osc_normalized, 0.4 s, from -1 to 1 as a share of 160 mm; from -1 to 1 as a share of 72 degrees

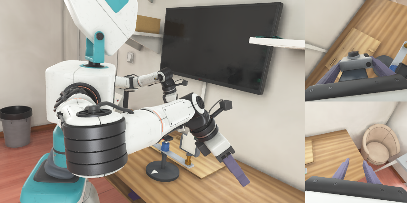R 507 -319 253, 67 0 -74, 0 -100 0, 54. L 489 230 204, 40 -4 -91, -26 -96 -8, 108. Base. Camera 150 -849 600, 16 95 -26, 99 -14 9

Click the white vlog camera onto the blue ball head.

[0.000, 0.000, 0.000, 0.000, 0.000, 0.000, 0.15, -0.117, -0.193, 0.143, 0.162, -0.052, -0.361, -0.53, 0.000, 0.000, 0.000]
